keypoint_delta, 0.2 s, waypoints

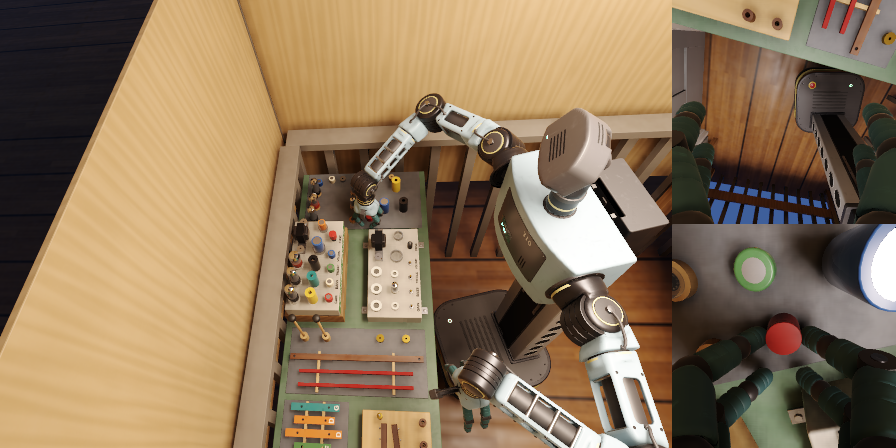R -43 1330 812, 0 100 -1, 95 0 -31, 22, tips 19 -19 131, 19 19 131, -19 17 131, -19 -17 131. L 168 1056 167, 0 100 0, -19 0 98, 112, tips 19 66 131, 19 -66 131, -19 -66 131, -19 66 131. Base. Camera 2176, -10 85 51, 99 12 0

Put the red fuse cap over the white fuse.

R499497501517499494484499505t500510496i500484494m500485494r500515494 L500500500500500500500500500 B500500500
